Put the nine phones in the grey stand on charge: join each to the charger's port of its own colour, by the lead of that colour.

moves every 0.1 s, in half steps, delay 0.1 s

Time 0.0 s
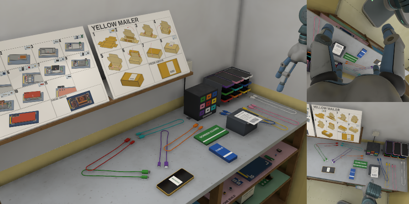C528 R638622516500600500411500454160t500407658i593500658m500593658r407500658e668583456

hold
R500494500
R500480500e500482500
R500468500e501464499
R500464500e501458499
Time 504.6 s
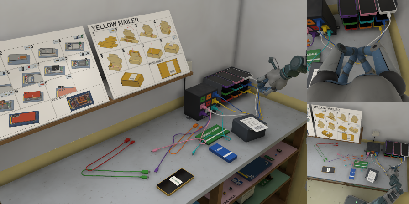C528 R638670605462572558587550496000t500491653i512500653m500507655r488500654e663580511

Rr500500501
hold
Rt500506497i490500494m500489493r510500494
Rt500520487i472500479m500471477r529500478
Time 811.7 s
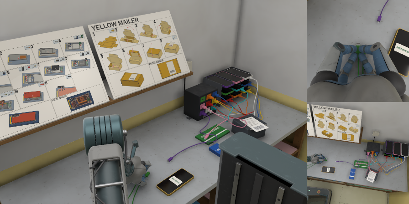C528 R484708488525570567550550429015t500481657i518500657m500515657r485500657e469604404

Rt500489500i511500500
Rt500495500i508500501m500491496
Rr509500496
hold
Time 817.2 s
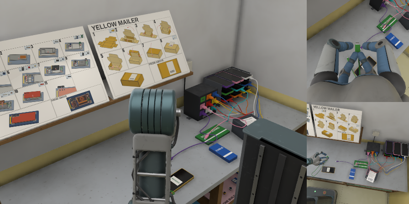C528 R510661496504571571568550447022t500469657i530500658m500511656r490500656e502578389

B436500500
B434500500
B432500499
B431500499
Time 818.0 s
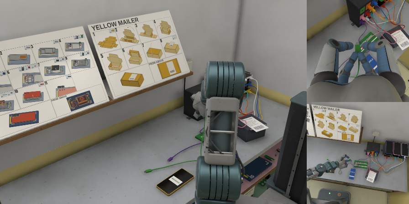C528 R555661536504571571568550446022t500469657i530500658m500511656r490500656e547578428

B441500499
B446500499
B452500500
B458500500
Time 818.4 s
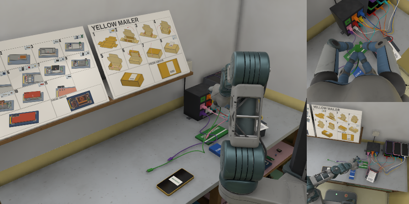C528 R576661553504571570568550446022t500469657i530500658m500511656r490500656e567578445

B464500500
B471500500
B479500500
B487500500
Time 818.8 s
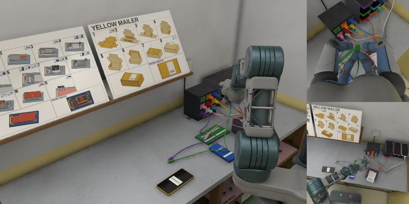C528 R588661564504571570568550446022t500469657i530500658m500511656r490500656e579578456

B494500500
hold
hold
hold
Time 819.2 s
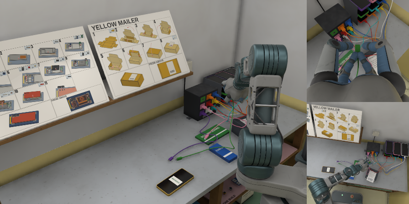C528 R591661567504571571568550446022t500469657i530500658m500511656r490500656e582578459

hold
hold
R496502504500490500500
R491506511500480500500
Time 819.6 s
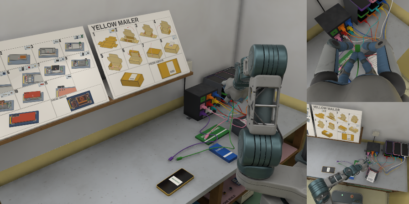C528 R590661567503571571569550447022t500469657i530500658m500511656r490500656e582578459

R489508515500472500500
R486508518500468500500
R486510518500466500500
R486510518500466500500
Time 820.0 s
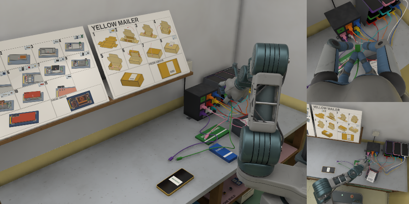C528 R587663570489571570578549462022t500469657i530500658m500511656r490500656e585578463

R486510520501466501500
R482512522500466503500
R479518527499466501500
R474528534500466500500
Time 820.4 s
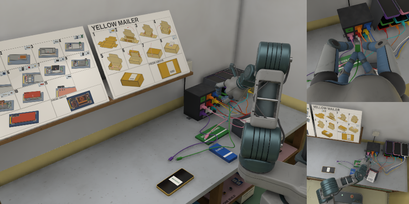C528 R583665574472571564585550483022t500469657i530500658m500511656r490500656e591581472

R468534539500466500500
R468538542500468500500
R471536536501478501500
R476534530501488501500
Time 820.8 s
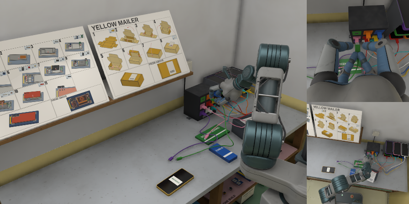C528 R576673582458571556587549503022t500469657i530500658m500511656r490500656e597587487

R482524519500494500500
R492514512500498500500
R497506505
hold
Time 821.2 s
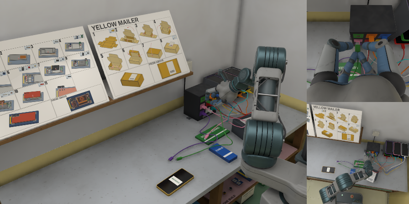C528 R573677586455571554587550507022t500469657i530500658m500511656r490500656e598591494

hold
hold
hold
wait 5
R494502508504504502500
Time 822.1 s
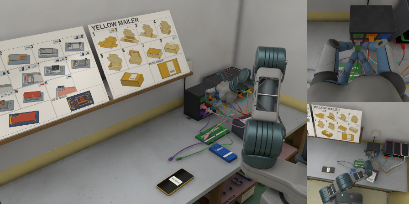C528 R573678586455571554587550506022t500469657i530500658m500511656r490500656e598591494

R488504516508506503500
R485504519507504505500
R489502518505502503500
R494502511
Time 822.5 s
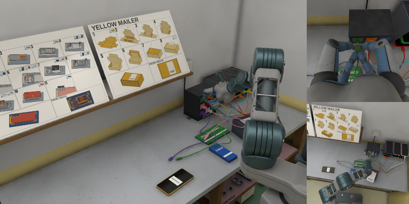C528 R570678589455568558586551506022t500469657i530500658m500511656r490500656e597592495

R494500505
R496498504
R496500504
hold
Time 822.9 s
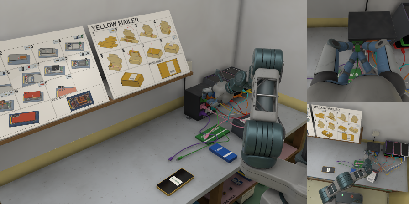C528 R569678591455567559585552506022t500469657i530500658m500511656r490500656e597593496

R499498501
hold
hold
hold
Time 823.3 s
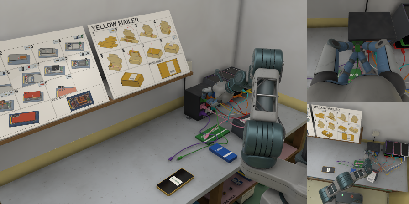C528 R569678591455567559585551506022t500469657i530500658m500511656r490500656e597593496

hold
R499500501
R497500503
hold
R497500505
hold
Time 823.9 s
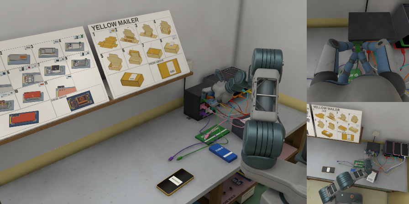C528 R569678591455567559586551506022t500469657i530500658m500511656r490500656e596593496

hold
R497500503501500501500
hold
hold
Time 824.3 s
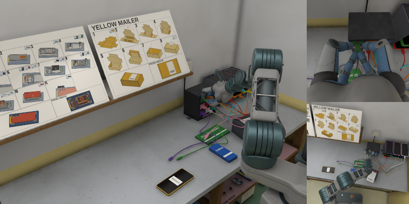C528 R569678591455567559585552506022t500469657i530500658m500510656r490500656e597594497

R496502504
R494502505
R491500508
R490500509
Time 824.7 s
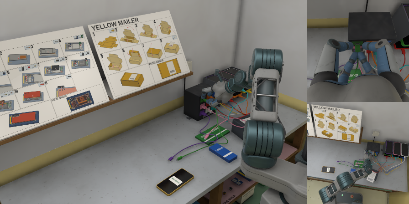C528 R569678591455567559585552506022t500469657i530500658m500510656r490500656e597594497

R491500511
R489500512
R489500512
R491500511
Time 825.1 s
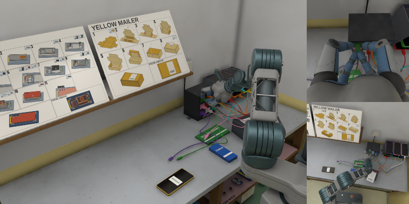C528 R568678592455567559585552506021t500469657i530500658m500510656r490500656e596594497

R489500512
R488500513m500486492
Rm500485491
hold
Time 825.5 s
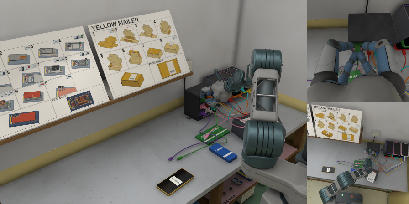C528 R568678593455568558585552506021t500469657i530500658m500509656r490500656e596594498

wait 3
R490500509t500505500i495500500m500520502r482500501
R494500505m500523502r479500501
R497500500m500525502r477500501
R505502493m500513501r488500501
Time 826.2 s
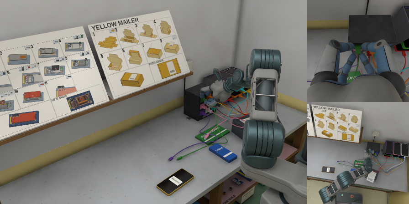C528 R567678593455567559585552507032t500474657i527500658m500525657r476500657e596594498

R506500495m500499500r500500501
R503500497m500494500r505500501
R503498497
R505496493499500499500r503500500
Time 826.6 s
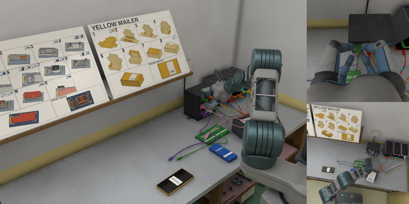C528 R568678592455567559585552507034t500474657i526500657m500527657r473500658e596594497

R508492491495500497500r502500500
R509486486492500494500m500499500
R517482480492500494500
R521484473
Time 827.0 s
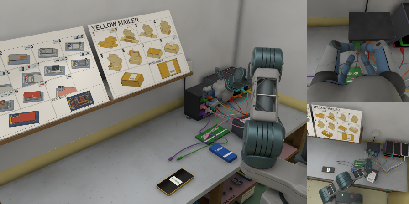C528 R570676590457570556587550505033t500474657i526500657m500526657r474500658e596592495

R518490481497500497500
hold
hold
hold
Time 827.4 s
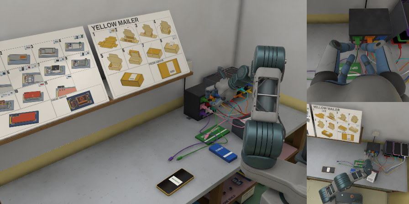C528 R573674587458572555588548504032t500474657i526500657m500526657r474500658e596590492

R508474491
R511450479500498500500
R505446463501486501500
R494460451499472501500
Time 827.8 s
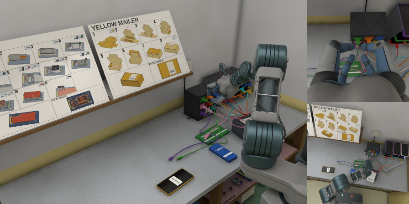C528 R574668584457572555587548505032t500474657i525500657m500526657r474500658e596587489

R488474444499464501500
R484482442499460501500
R481488442499460501500
R479494446499460501500
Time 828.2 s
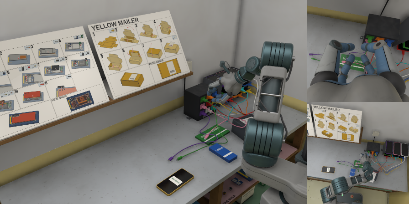C528 R571662572444572542583549527032t500474657i525500657m500526657r474500658e599585485

R476502446499458501500
R475512450499458501500
R472522453499460501500
R472528456499460501500
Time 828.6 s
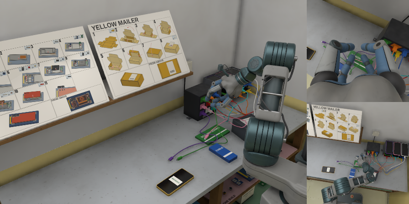C528 R566663560435572524572549550032t500474657i525500657m500526657r474500658e602585487

R472532456500460500500
R470534457500460500500
R469532456500460500500
R470532457500462500500
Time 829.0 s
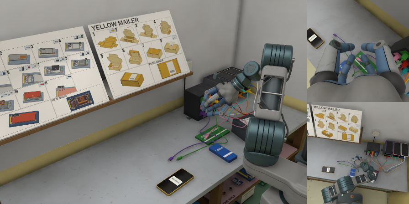C528 R559670550430572504554549568032t500474657i525500657m500526657r474500658e603589493

R470532457500462500500
R470532457499460501500
R470534457497460500500
R469538458499462499500
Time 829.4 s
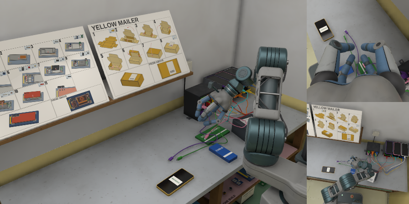C528 R553677541432571483532549581032t500474657i525500657m500526657r474500658e601593499

R463544455500466500500
R459552456500470500500
R460554461500474500500
R462554467501478499500
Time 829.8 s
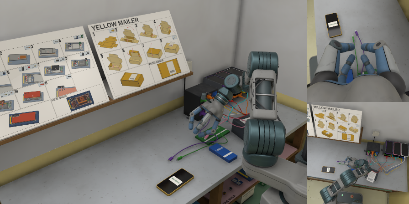C528 R545687531438571467511549586032t500474657i525500657m500526657r474500658e596599504

R469546471501484499500
R476536479500488500500
R484524485500492500500
R492514494
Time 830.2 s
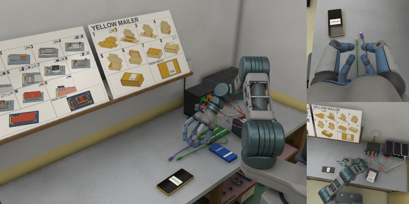C528 R539697525442571460501549587032t500474657i525500657m500526657r474500658e590604506

R496504496
hold
R500500500
R501500501500498500500
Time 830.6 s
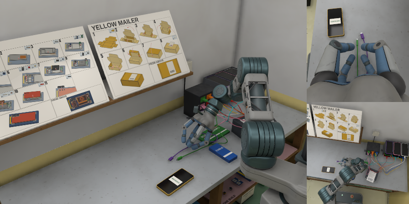C528 R538698524443572460501549587032t500474657i525500657m500526657r474500658e589604506

hold
R500500500500500500500
R497502497t500506500i494500500m500495500r506500500
R487516488t500511500i490500500m500489500
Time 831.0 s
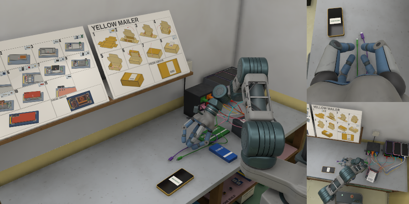C528 R538698525443572460500549587032t500474657i525500657m500526657r475500658e589605507

R477528480499498501500t500507500i495500500
R481522485t500505500i495500500m500495500r506500500
Ri498500499r502500499
Rt500508496i487500494m500490494r513500494
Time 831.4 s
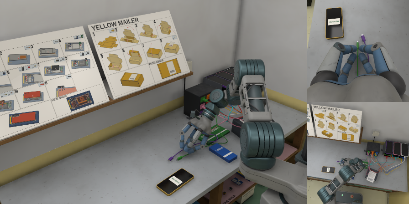C528 R535702522443571459499550587014t500483658i518500658m500516657r481500658e587607507

R497502497t500501499i499500499m500499499r502500499
R488516489t500508496i488500494m500487494r513500494
R480528483t500513493i480500488m500480488r520500488
R480528483499498501500t500520487i471500479m500470479r529500479
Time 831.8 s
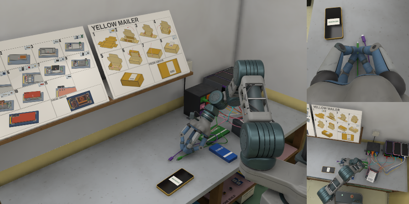C528 R533704520443571459499550587003t500489655i511500654m500511655r489500655e586607507

R482520486t500513492i479500486m500479486r521500486
R478512482500494500500t500494503i507500503m500506503r493500503
R471504473501488499500t500496503i503500502m500503502r497500502
R465504464500484500500t500496501i503500501r497500501
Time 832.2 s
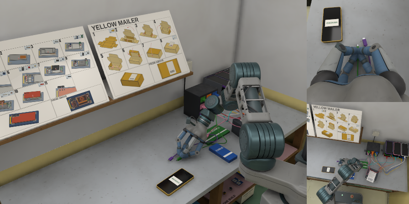C528 R529708517444571457496550586004t500488655i512500655m500511655r488500655e583610507

R467500463500484500500t500502499i496500498m500496498r504500498
R466498461500488500500i496500498m500496498
R463500461500492500500
R463500464500498500500t500503499i495500498m500496498r504500498
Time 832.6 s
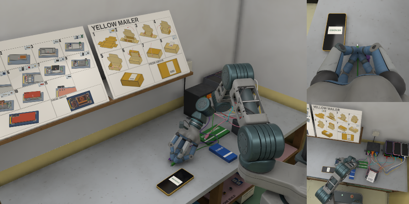C528 R521708508449571451487550586004t500488656i512500655m500511655r488500655e576610505

R462500467500504500500t500502499i497500499m500497499r503500499
R465500467500506500500
R469500471500506500500
R478500482500506500500
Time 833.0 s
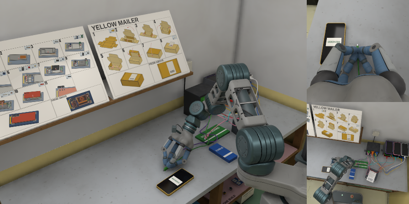C528 R513708501448571452489550586004t500488656i512500655m500511655r489500655e570608500

R487500488
hold
hold
hold
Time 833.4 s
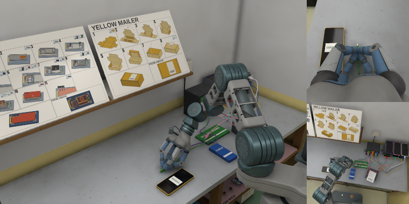C528 R511708499447571453491550586004t500488656i512500655m500511655r489500655e568607498

hold
R500496500t500500499i498500499m500499499r501500500
R500490500t500495501i504500501m500505501r494500501
R503488500t500489502i511500502m500512502r488500502
R505490503t500488502i513500502m500514502r486500502
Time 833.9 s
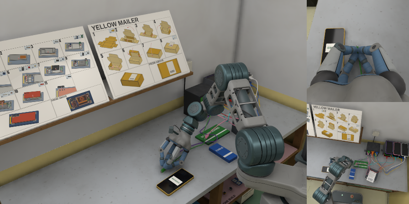C528 R511707499447571453491550586009t500485656i513500656m500513656r487500655e568607498

R505488506
R505488506
R504492504
hold
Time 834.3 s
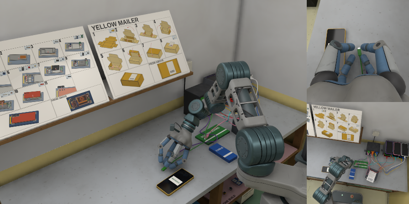C528 R512704500447571453491550586031t500475657i525500657m500525657r475500657e569605497

hold
hold
hold
R501500510500490500500t500505500i495500500m500495500r504500500
R503502519500482500500
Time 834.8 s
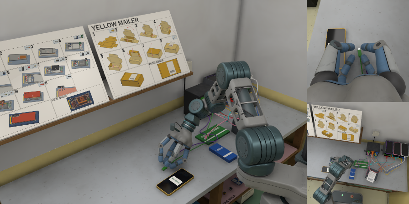C528 R512704500447571453491550586032t500475657i525500657m500526658r474500657e570605497

R503502516500486500500t500505500i495500500m500495500r504500500
Rt500505500i495500500m500495500r504500500
Rm500496500r504500500
R499502501r504500500
